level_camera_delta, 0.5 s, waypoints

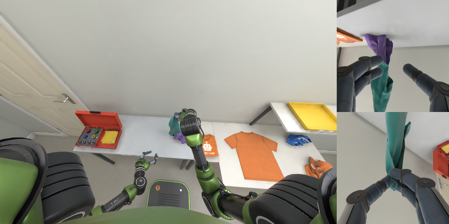R 65 596 415, -38 73 57, -76 10 -64, 0, tips 0 -5 146, 12 3 147, -12 3 147. L -118 868 241, 46 50 73, -84 0 54, 32, tips 0 25 145, 12 -24 146, -12 -24 146. Base. Camera 1036, 0 81 59, 100 0 0

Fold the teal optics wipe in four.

R449545492482479480500t500522488i500482490m500482490 L498505494500497499501t500500500i500500500m500500500 B500500500
